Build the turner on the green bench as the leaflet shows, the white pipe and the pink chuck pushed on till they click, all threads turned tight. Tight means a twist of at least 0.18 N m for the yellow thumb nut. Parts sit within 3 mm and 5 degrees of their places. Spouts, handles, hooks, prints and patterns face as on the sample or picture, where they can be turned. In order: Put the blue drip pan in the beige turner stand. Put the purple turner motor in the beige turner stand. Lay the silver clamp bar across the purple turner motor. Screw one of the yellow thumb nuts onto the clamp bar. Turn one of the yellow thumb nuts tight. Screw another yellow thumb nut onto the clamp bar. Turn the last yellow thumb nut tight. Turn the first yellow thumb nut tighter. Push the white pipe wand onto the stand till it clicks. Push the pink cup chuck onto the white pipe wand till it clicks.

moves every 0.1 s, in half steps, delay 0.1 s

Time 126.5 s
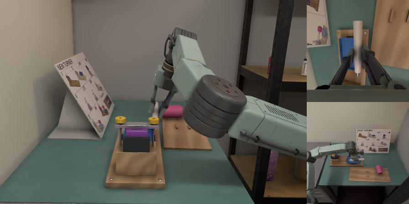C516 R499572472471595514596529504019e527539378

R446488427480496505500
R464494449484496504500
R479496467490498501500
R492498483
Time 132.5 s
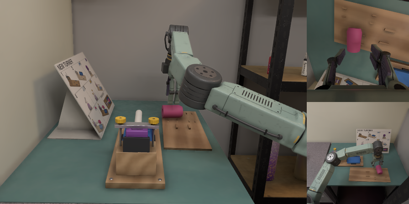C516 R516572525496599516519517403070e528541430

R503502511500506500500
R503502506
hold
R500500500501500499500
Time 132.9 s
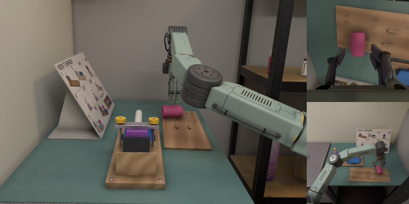C516 R517573529498599515514516402070e530541434

hold
hold
R499510501
R499524504
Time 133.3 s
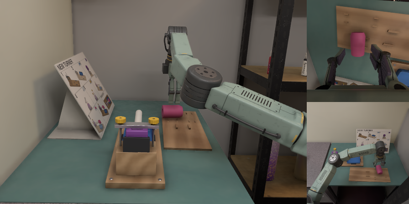C516 R517573529499599516514516402070e530542434

R499540507
R498548510
R500552508
R499550507
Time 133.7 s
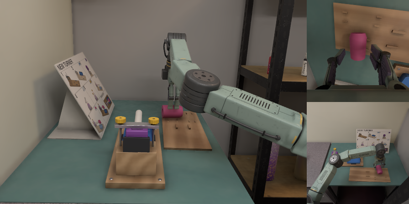C516 R517580530499599516514516402070e529545434

R499536504
R500524503
R500510503
hold
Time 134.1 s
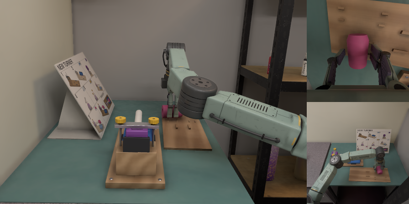C516 R517588531499599516514516402070e527549434

hold
R500500500500500500470
hold
hold
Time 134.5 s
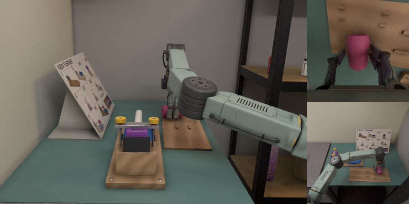C516 R517589531499599516514516402068e527549434

hold
hold
hold
hold
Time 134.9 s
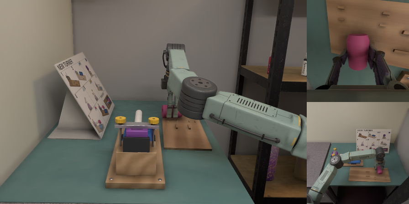C516 R517589531499599516514516402052e527549434

hold
hold
hold
R500486500
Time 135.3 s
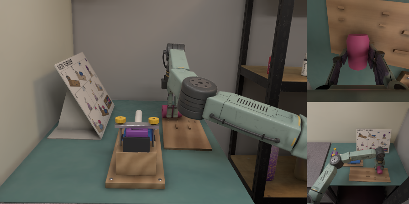C516 R517589531499599516514516402052e527549434

R497470494500496500500
R485462473501478504500
R468464447504456507500
R449466419508434506500e477482416
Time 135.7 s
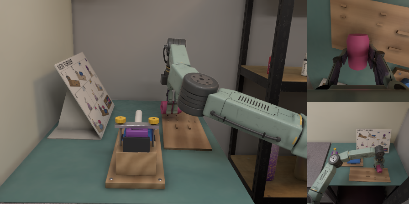C516 R515583528495598516524517404052e527547432

R439468403511420506500
R433470395511412506500
R432470390508410506500
R433472392506412503500
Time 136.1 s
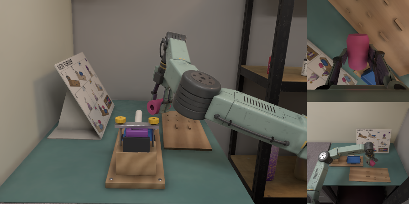C516 R504577510482597518566526430052e524542412

R435476393503414503500
R446478407503426503500
R458482426501440504500
R475490452500460503500
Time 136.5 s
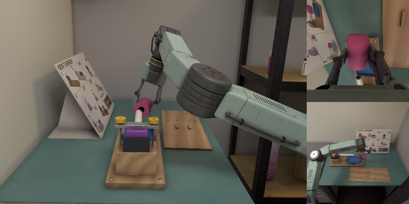C516 R490571485471595506595530487052e525536397

R485494470499476501500
R493498484499486501500
R497500491
R499500496500498500500e497506497
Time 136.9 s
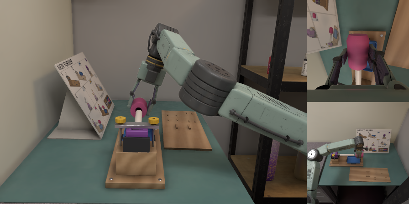C516 R487570479469595500595531503052e526533394

hold
hold
R501500501
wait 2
R502500490
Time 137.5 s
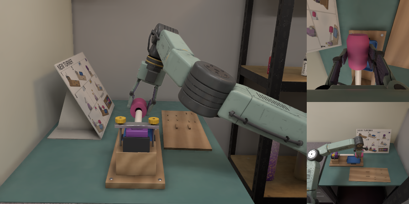C516 R487570479469595500595531503052e526534394

R503498480500498500500
R503498477
R502498479
R500500475
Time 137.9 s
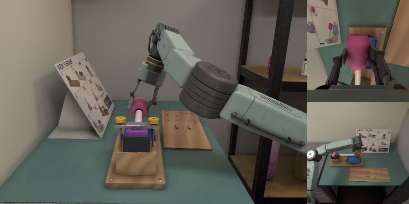C516 R487570476469595500595531504052e526534391

R500500469
R502500462
R502500465
R500500469
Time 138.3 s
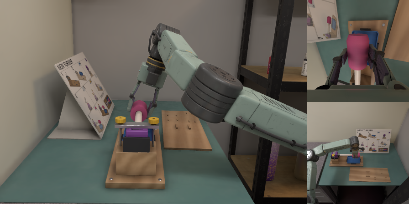C516 R488570470469595500595531504052e527534384

R500498475
hold
hold
R500498492
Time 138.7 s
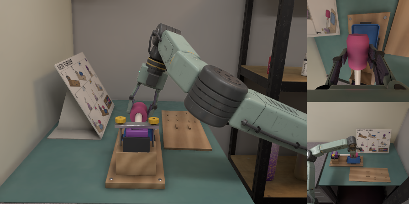C516 R488570466469595500595531504052e528534380

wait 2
R500498483
R500498475
R500498469
R500500466
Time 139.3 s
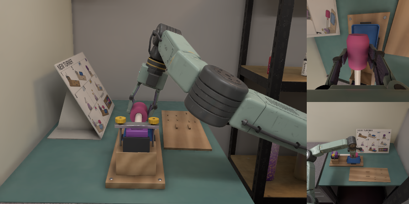C516 R488570466469595500595531504052e528534380

R500500466
hold
hold
R500498489
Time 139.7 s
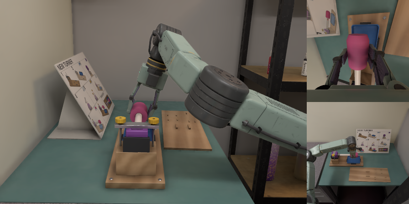C516 R488570466469595501595531503052e528534379

R500498506
R500498508
hold
hold
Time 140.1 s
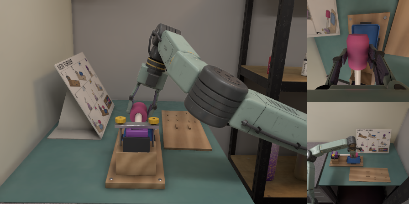C516 R488570466469595501595531504052e528534380

R499498501497498500514
R500498503
hold
R501500501500500500500
